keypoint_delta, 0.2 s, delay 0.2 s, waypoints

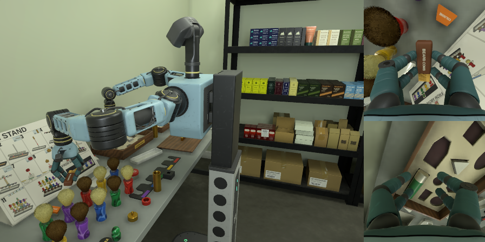R -399 463 1277, 0 100 0, 98 0 19, 47, tips 19 -32 131, 19 31 131, -19 31 131, -19 -31 131. L -423 458 788, 1 100 1, -98 1 -21, 23, tips 19 19 131, 19 -20 131, -19 -20 131, -19 19 131. Base. Camera 553, 0 30 95, 100 1 0

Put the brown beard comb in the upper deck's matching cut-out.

R500500500496500501505500501t500500500i500500500m500500500r500500500 L550450551514500503486500493t500489496i500517494m500517494r500484494 B500500500
